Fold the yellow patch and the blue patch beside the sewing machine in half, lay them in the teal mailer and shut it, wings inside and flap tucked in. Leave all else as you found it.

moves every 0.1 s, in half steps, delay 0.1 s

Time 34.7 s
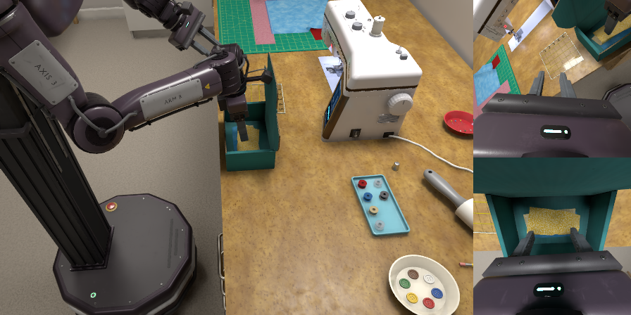C546 R498670436514599499507498400073e431606374 L480639488570571505455550426030e398565554

R503532496502514499500
R499528498503506501500
R498524501502500499500
R498514501500490500500
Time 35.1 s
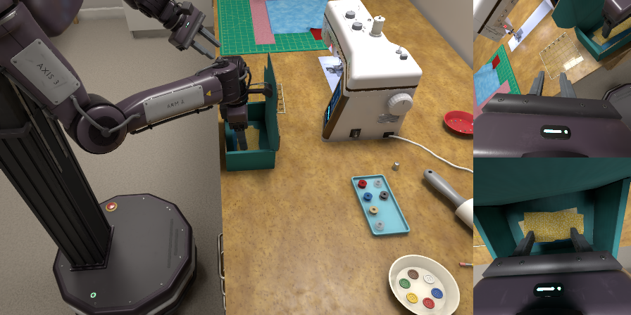C546 R499676436514599500500500400073e433606373 L480639488570571505455550426030e398565554

R499502498500482500500
R498498501502480499500
R498498501500480500500
R498498501500480500500
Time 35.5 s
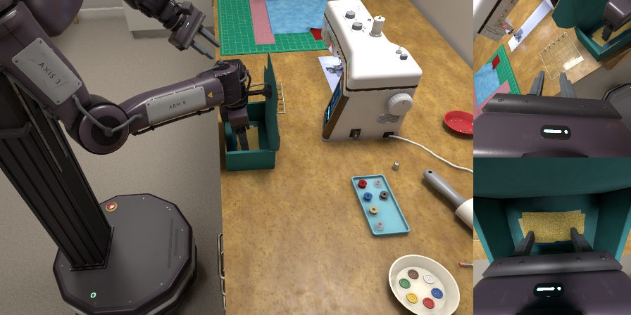C546 R499677436514599501514499401073e434605372 L480639488570571505455550426030e398565554

R498498501500480500500
R498500501500480500500
R496498502500480500500
R497498499500488500500
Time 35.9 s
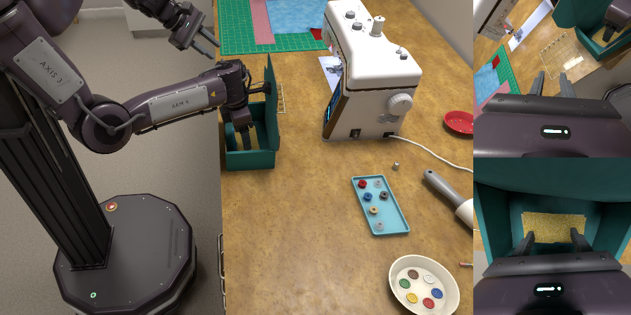C546 R499677437513599503529499404073e435605371 L480639488570571505455550426030e398565554

hold
hold
R500466500501500497500
R500434500499500494500
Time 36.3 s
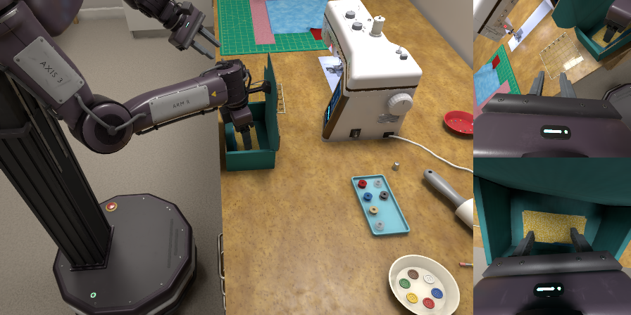C546 R499674437514599504531499405073e435605371 L480639488570571505455550426030e398565554

R504418498500500482500
R505418493503496470495
R503430479505488469500e504492425
R500444464507480474487
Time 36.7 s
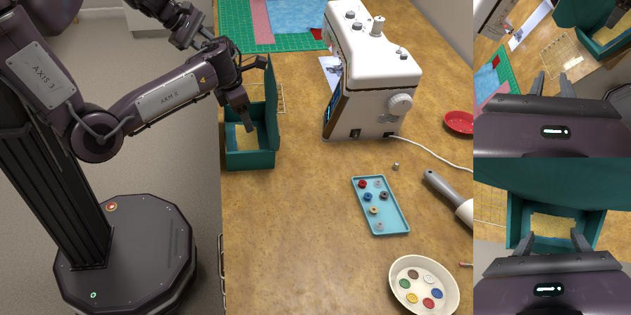C546 R500657435532595507534495406073e432605362 L480639489570571505455550426030e398565554

R502462454508472480500
R500474449508468485488 L503498496500502500500
R498480450507468488500 L514498493495512503500
R495480453507470488492 L524498490490522507500
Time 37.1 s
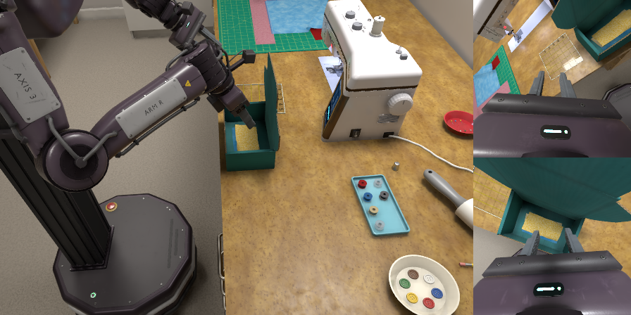C546 R500650425540589520554495416051e431599342 L482638488570571501452548427030e398563555

R498480454509470487500 L528498493489528510500
R499478452509468487493 L530498492488530512500
R500478449508468489500 L531498490486530513500
R501480451508466489496 L531498491486532513500
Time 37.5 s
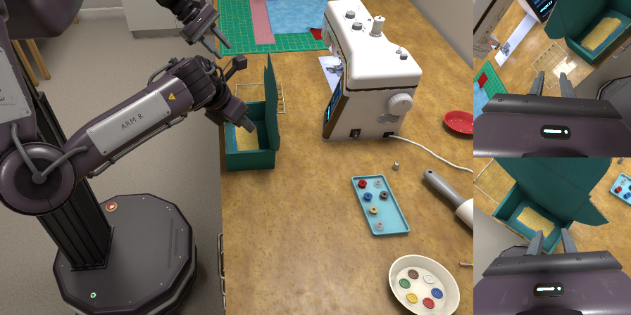C546 R500646415542584536572494431036e427589325 L489638486562576480433537435030e400557557

R507480454509466491500 L531496491486532513500
R511480459510466493500 L531496491486532513500
R517482463509464496500 L531496491486532513500
R522484467508464498500 L530496492488532512500
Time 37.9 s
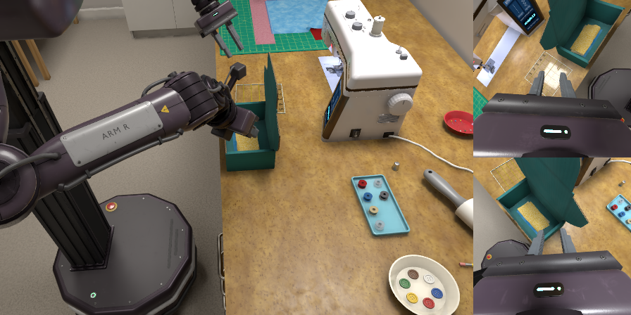C546 R503642405534578552587493452032e426580316 L496638484547578458416524451030e406560556

R525484470509464500500 L530496492487530511500
R528484471508464503500 L530496492486530511500
R528484471508464503500 L530494492486532513500
R527486473508464503500 L530494492488532512500
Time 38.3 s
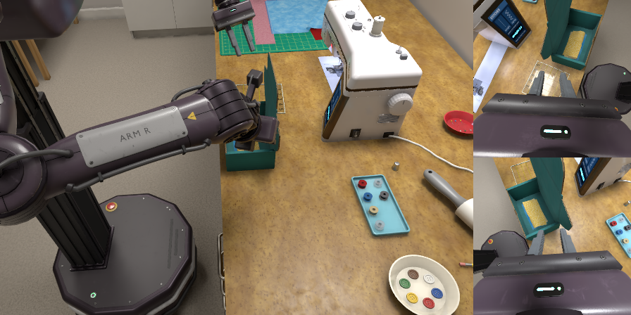C546 R509639399518575564597496477032e433577317 L503637483528576441405511470030e417566551

R527488473508464503500 L529496490487530511500
R528488475508464503500 L531498490486530511500
R530500494505472502500 L532508480489524510500
R531520518503482501500 L533524468494516505500
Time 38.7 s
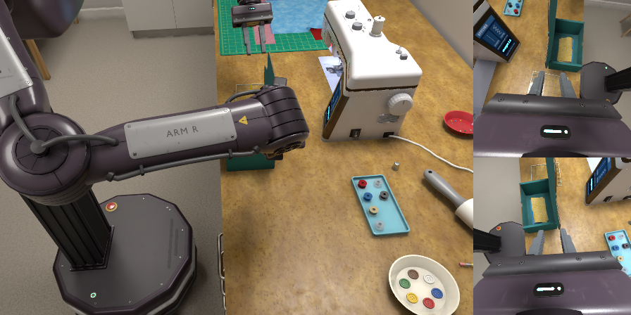C546 R516637395499571570600499502032e447574324 L511637480508571430400502490030e434568542

R518524523501490502500 L520524473
L506510488500502500500
hold
hold
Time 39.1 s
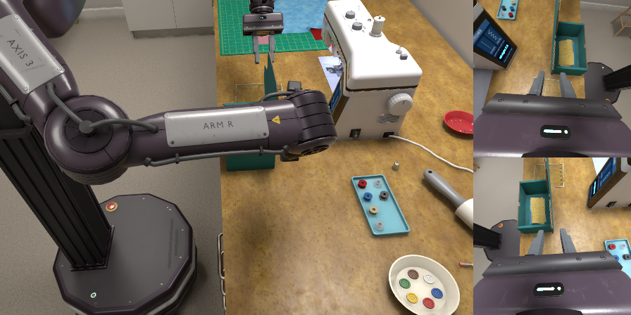C546 R519640398495571570600500507032e452575329 L514641476504570429400500494030e440570537

hold
hold
R501500502
R501502502 L500500500
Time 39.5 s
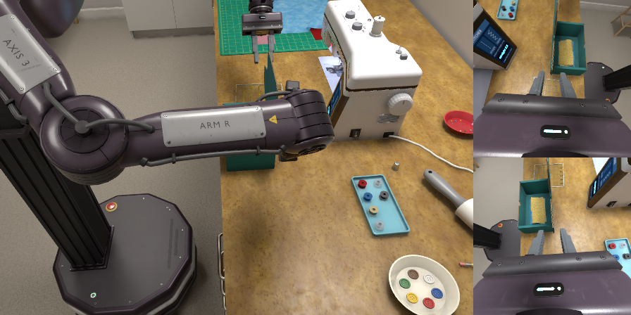C546 R519641398496571570600500507032e452575329 L514641476505571429400500494030e440570537

R499500503 L498498501
hold
hold
R497498499
R497504504 L497504495
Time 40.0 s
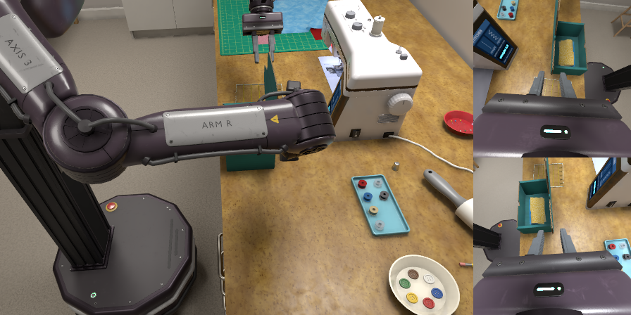C546 R519641398496571570600500507032e452575329 L514641477505571429400501494030e440570537

R496518520 L498520479
R494532534 L499532465
R495536536 L499534465
R496532533 L498532468
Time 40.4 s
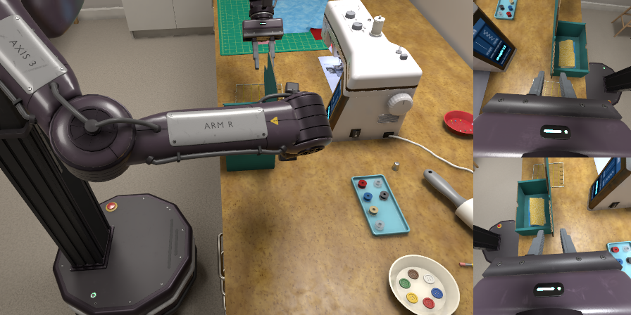C546 R519646403496571570600500507032e454578333 L514646471505570429400500494030e441573533

R494528529 L499530470
R495522527 L499524474
R495512513 L497510486
hold
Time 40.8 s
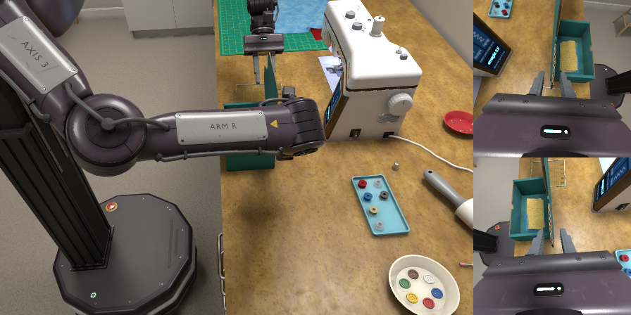C546 R519652409495571570600500507032e454580337 L515652465504571429400500494030e443575530

R497498499
R497498499500500500468 L497498499500500500470
hold
R498498501
hold
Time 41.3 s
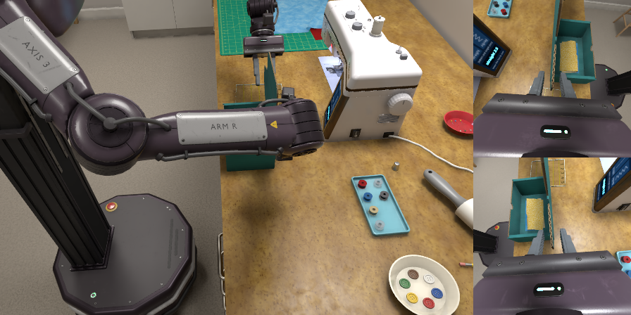C546 R519652409495571570600500507026e454580337 L515652465504571429400500494030e443575529

hold
hold
hold
hold
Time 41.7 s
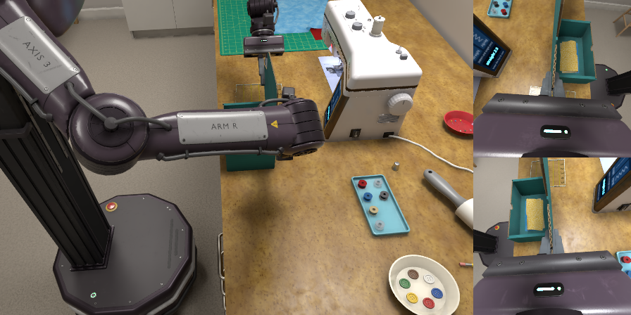C546 R519652409495571570600500507002e454580337 L515652465505571429400500494002e443575530

R496498500499504498500 L496498500500496500500
R494498501499516498500 L493500499500482500500
R491500500500528500500 L490500498500472500500
R489498501500532500500 L488498499500468500500
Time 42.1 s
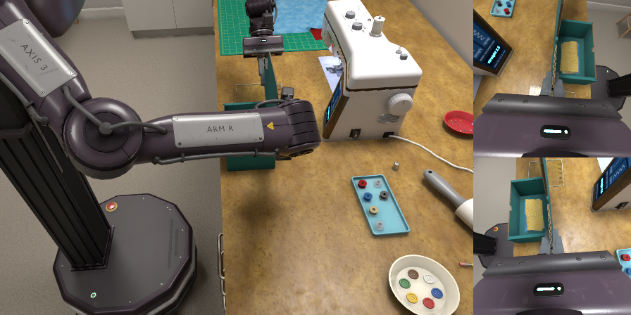C546 R518652409501571570600500498002e449582333 L515652465511571430401501485002e437578533

R489498501500534500500 L490498498500466500500
R492498502499534498500 L492500497500466500500
R493500503500532500500 L492500497500468500500
R493500503500532500500 L492500497500468500500
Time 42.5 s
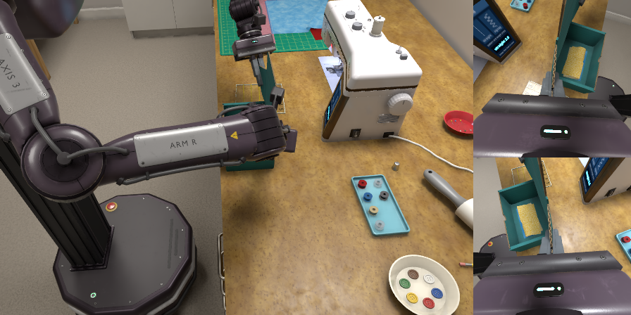C546 R516652409519571568596500474002e438586327 L513652465528570435408500461002e426581538

R493500503500534500500 L494498496500466500500
R493498503499534498500 L493498495500466500500
R491498504499532498500 L493500495500468500500
R493500503500532500500 L493500495500468500500
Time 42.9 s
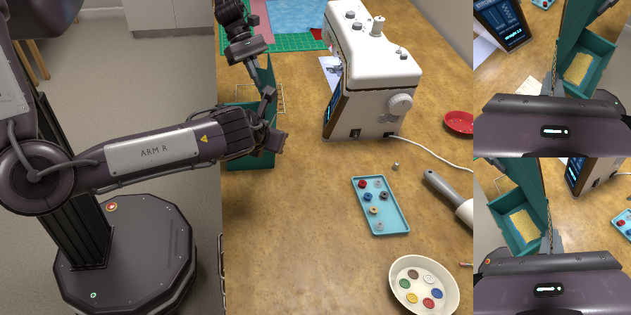C546 R515652410535571561587500450002e428589325 L511652464543570444421500439002e417583540

R494500505500532500500 L493500495500468500500
R494500505501532497500 L495498494500468500500e483510497
R494498505499532498500e478512506 L495498494500468500500
R494498505500532500500 L495500494500468500500
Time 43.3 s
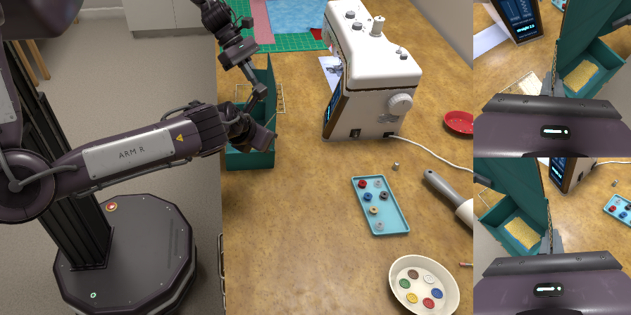C546 R514652410549571551572500430002e422592325 L510652463556571456438500421002e412586539

R495500507499530498500 L495500494500468500500
R495500507500530496500 L495500494499468498500
R494500505502530495500 L494500492500470496500
R492502506503530492500 L491502491498470492500
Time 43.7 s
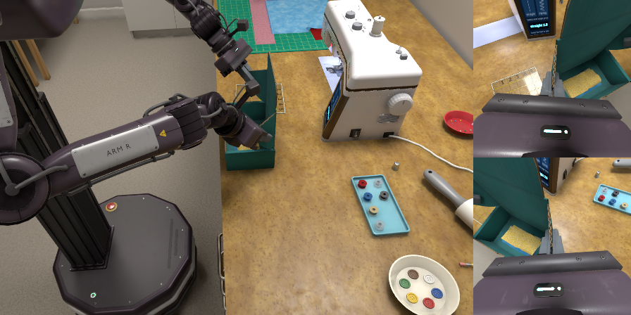C546 R513652412561570537553499415002e417595329 L510652462566570472460501408002e408590536

R492502506503530488500 L491502491499470489500
R490502507503530488500 L494502492498470487500
R493502508505530487500 L494502492497470488500
R493504508506528486500 L494502492496472487500
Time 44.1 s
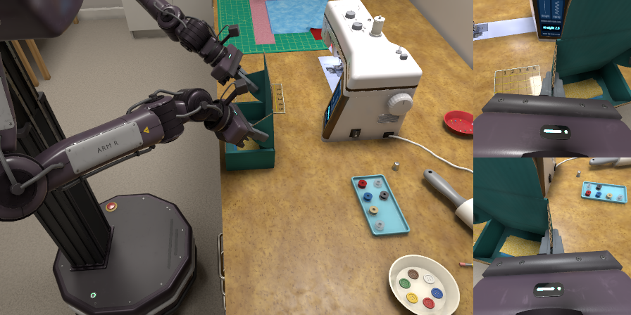C546 R511652413573565522531498405002e413600335 L508652461576564488483502402002e406596529

R492504506506528484500 L494504492496472487500
R492504506506526484500 L494504492495472485500
R492504506506522481500 L492504493496476482500e507524454
R490508503506514475500e496512529 L488506494499486476500e504516467
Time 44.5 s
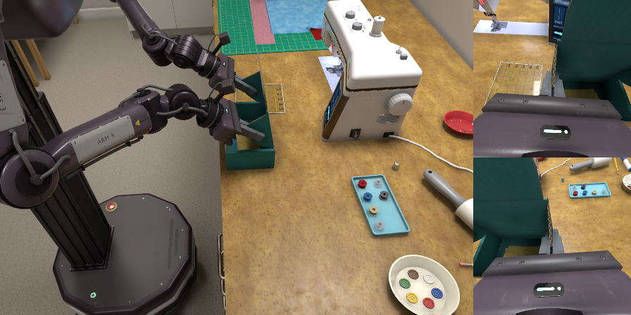C546 R510653414583556508510499401002e411605345 L507653459583555504505500400002e407602519

R489510501505506469500 L489508496501496470500
R489510501503500465500 L488510499502500468500
R489512501501500466500 L488510499502500468500
R491512500502500468500 L490510498502498468500
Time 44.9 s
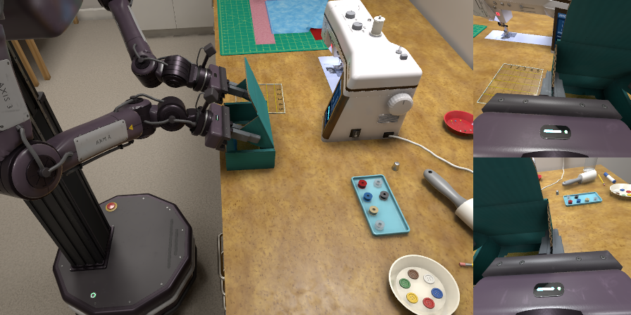C546 R508655414593535505505500400002e409607349 L505656459593535507508499400002e405605513

R491512500501498470500 L492510497502498472500
R494506501500498482500 L493504499501500484500
L497500499
R498500501
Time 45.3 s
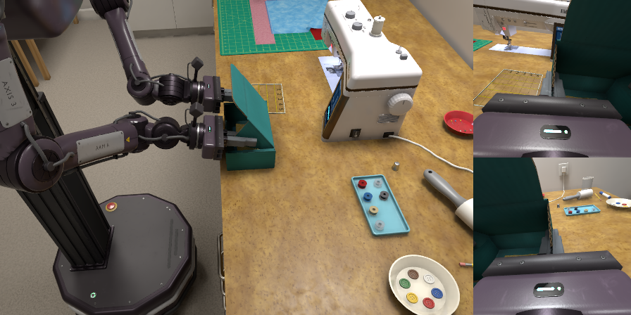C546 R506657414598519506506500400002e409608353 L503657459598519508509499400002e405607508

hold
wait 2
L497496499
L496496500
L496498500500500500500
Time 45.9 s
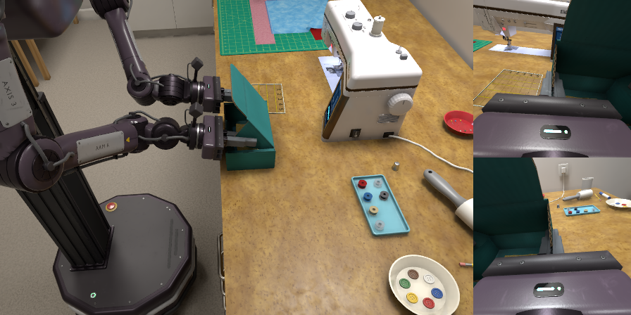C546 R506657414598519506506501400002e408608352 L503657459598519508509499400002e405607508

L497498499
hold
R498500501500500500518
hold
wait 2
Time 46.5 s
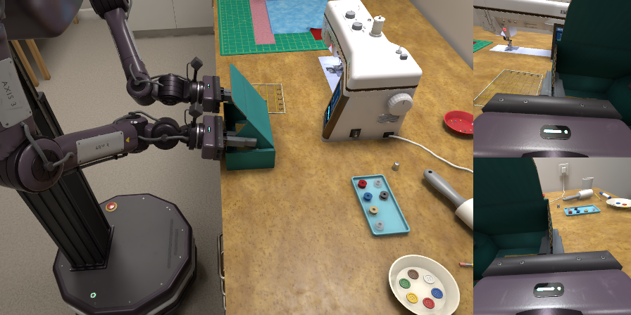C546 R506657414598519506506501400002e408608352 L503657459598519509509499400002e405607508

hold
hold
hold
R474492497
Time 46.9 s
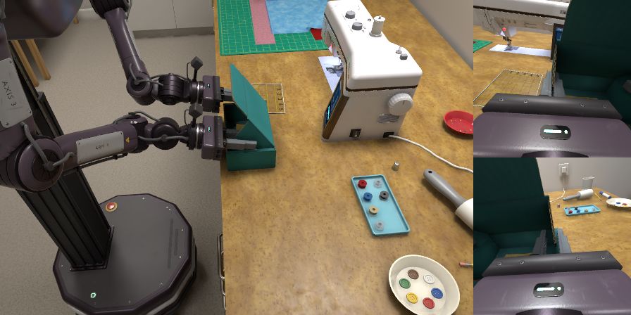C546 R506657414598519506506501400020e408608353 L503657458598519508509499400002e405607508

R437486495
R420478492496498502500
R425470487490494503500e475482452
R446464486483488506500
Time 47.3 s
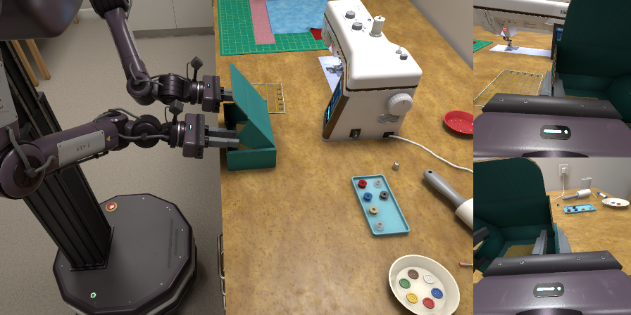C546 R492653412597521508508497400020e401606345 L503657459598519508509499400002e405607508

R474462484476482510500
R491460482472480511500
R496460482472480511500
R494460483473480513500
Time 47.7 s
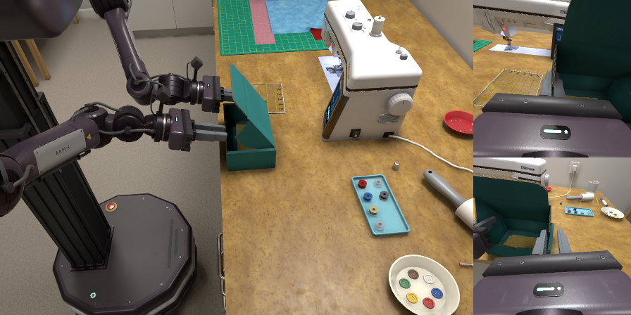C546 R488645409593532516523479405020e403598331 L503657458598520508509499400002e405607509

R494460483473480513500
R496460482474480510500
R497462484474480510500
R497462488472482511500
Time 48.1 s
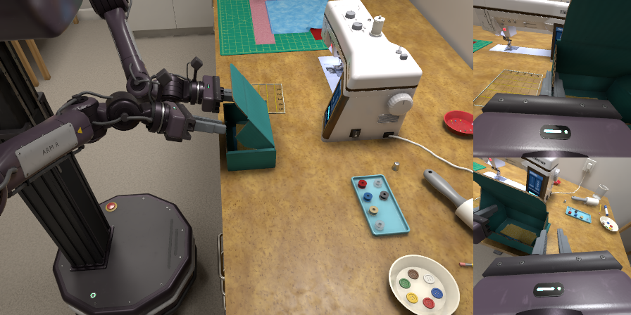C546 R487636405587544522540464416020e407588319 L503657458598519508509499400002e405607508

R499464494472482511504
R502466504472480511500
R504468509473480513509
R506470517473480513500
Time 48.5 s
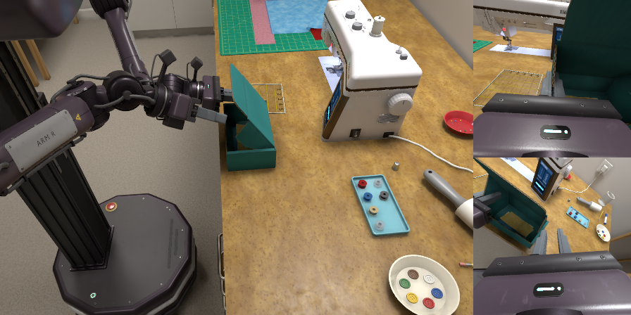C546 R488629405579557524555452432020e412582314 L503657458598519508509499400002e405607508

R510472524472480511514
R510474531474480510500
R510474535475480512505
R512474539473480513500
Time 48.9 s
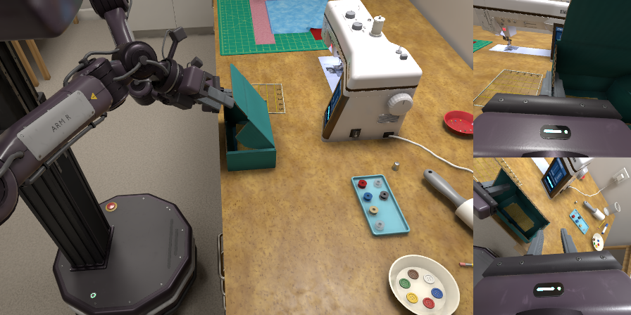C546 R491623411569568522569446452039e418583316 L503657458598519508509499400002e405607509

R513474536472480511505
R511478532470480512500
R511480532471480514503
R516484537473480513500
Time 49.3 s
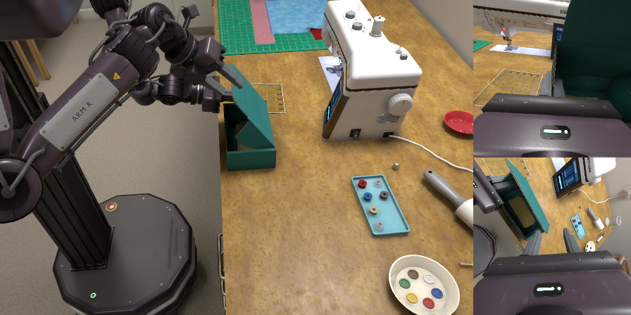C546 R494618418560579516580445475047e411604341 L503657458598519508509499400002e405607508

R521490543472480511500
R528504549474482510500
R532522556478484510500
R532532558482486509500
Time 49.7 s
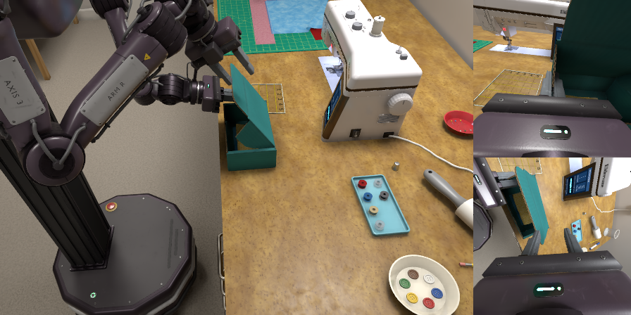C546 R500620428550586508586450497047e421608361 L503657458598520508509499400002e405607509

R533534555483488506500
R523524538488492503500
R507508514496496502500
hold
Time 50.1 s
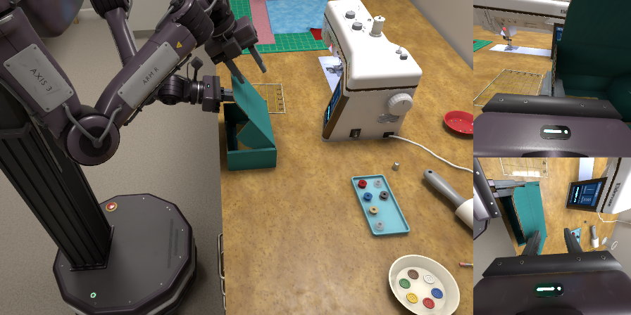C546 R506625437547588503588453507047e430607367 L503657459598520508509499400002e404607509

hold
hold
hold
hold
hold
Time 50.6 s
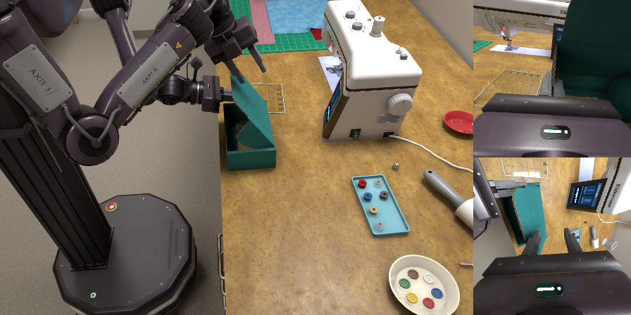C546 R505625436547588503588453507047e430607367 L503657458598520508509499400002e405607509

hold
R484508499
R473516500500498500500
R469520500500498504500
R470522499499498507500
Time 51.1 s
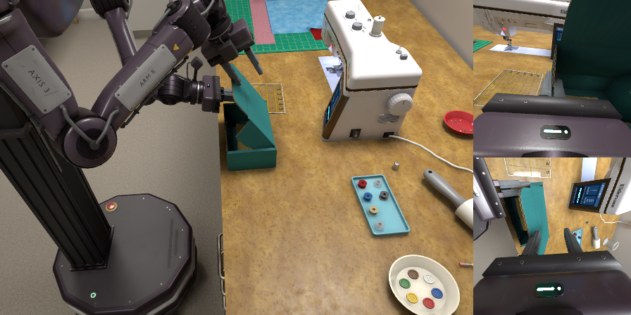C546 R502627436547588504588453507047e428607365 L503657458598519508509499400002e404607509

R472530498499500512500
R479536497498500514500
R486540498497500517500
R492542497498500519500
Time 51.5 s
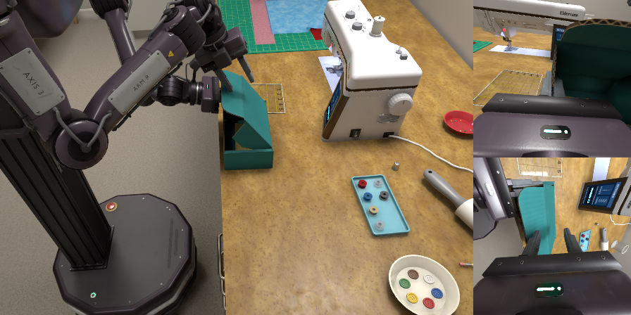C546 R498633436539592503592461508047e423609368 L503657458598518508508499400002e404607508

R496542497499500521500
R501540497497500521500
R504538498498500523500
R505538497498500523492
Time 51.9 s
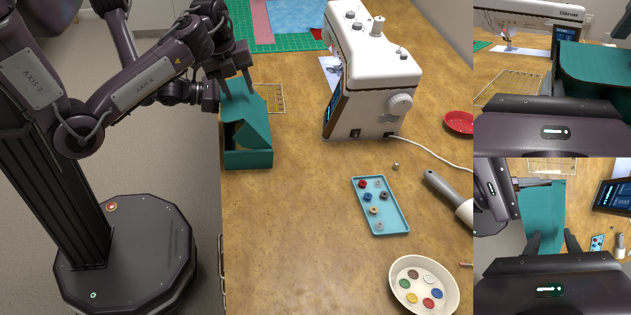C546 R498641436524597502597475508047e421609378 L503657458598518508508499400002e404607508

R505534497497500521500
R506526499498500519500
R504516500499500512500
hold
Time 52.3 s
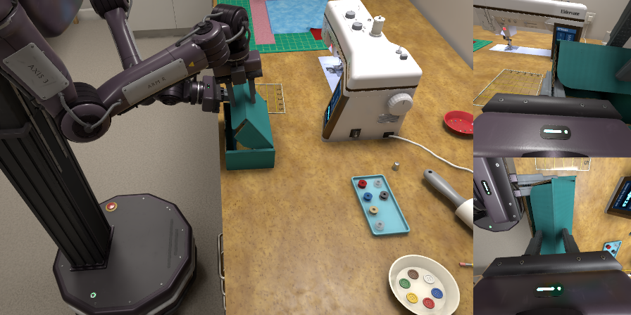C546 R500646437510600501599490508040e423608386 L503657459598520508509499400002e405607508

hold
hold
R496508497
hold
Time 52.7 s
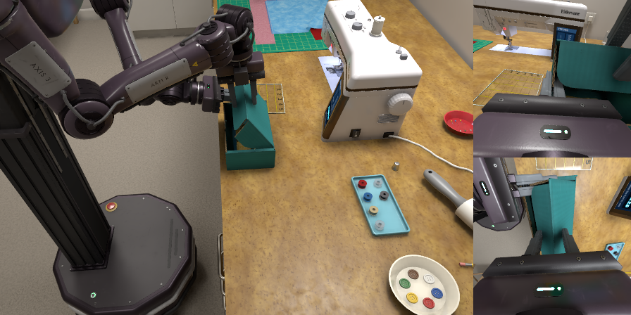C546 R500646436509600500599491508039e423608386 L503657459598519509509499400002e405607508

hold
L498496496500502500516
hold
hold
hold
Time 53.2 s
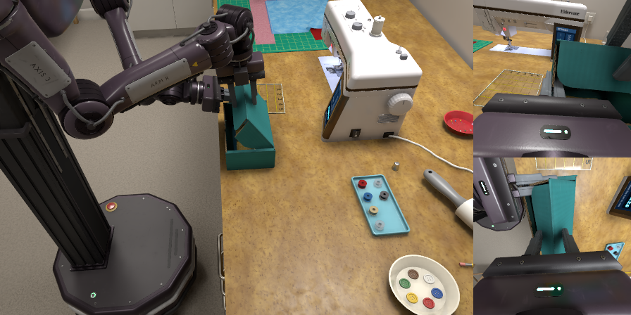C546 R500646436509600500599491508040e423608386 L503657459598519508509499400003e405607509

hold
hold
L481496498
L447490497500498500500
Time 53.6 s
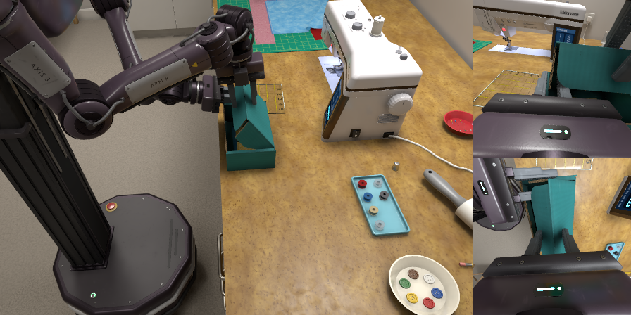C546 R500646436509600500599491508040e423608386 L502657458598519508508499400018e404607509

L422484500500498500504
L419480512500498500500e442494522
R494510496500500491495 L438482537500498500516e443486534
R488520497502500477500 L465482566
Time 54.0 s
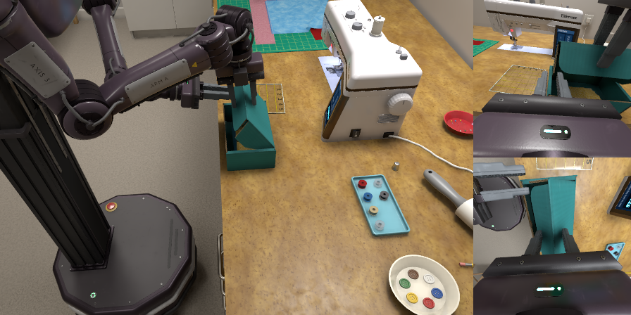C546 R499647436512599500599488508040e422608384 L486653462598519509510499400018e393605514

R483528497504500467492 L482482582500500500529
R483530497502500463500 L488484586
R483530497502500463500 L490484585500500500513
R483530497503498465500 L489484583
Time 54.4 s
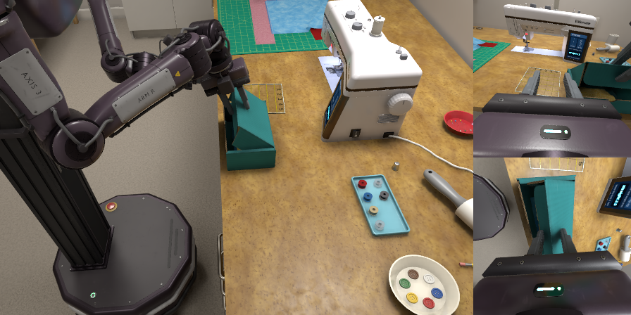C546 R496652436538592502592462507033e426607360 L483649480598520509509499400059e389596530

R486530498504498467500 L490486567
R488530497503500470500 L494492534
R490528494502500472500e582442476
R495520494502498481500e548466494
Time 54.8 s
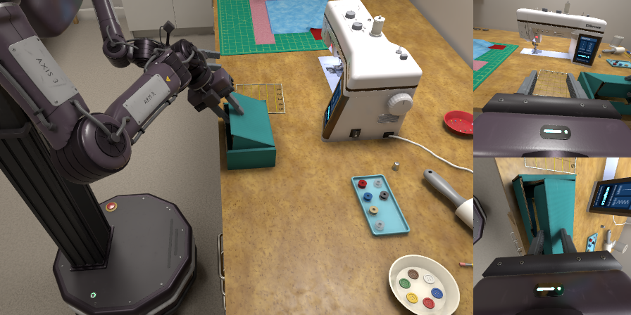C546 R493658436559581505580441506033e446594347 L482647490598520509509498400059e388591536

R497508493
R498500496500500500500
R497500499
hold
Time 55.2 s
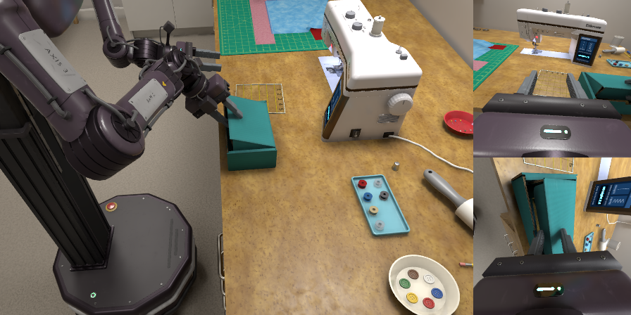C546 R493659436561579505578438506033e448592347 L482647490598520509509499400059e388591536

hold
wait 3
R485500501499498512511
R474500501498498523513
R476498501497498530500 L497500499
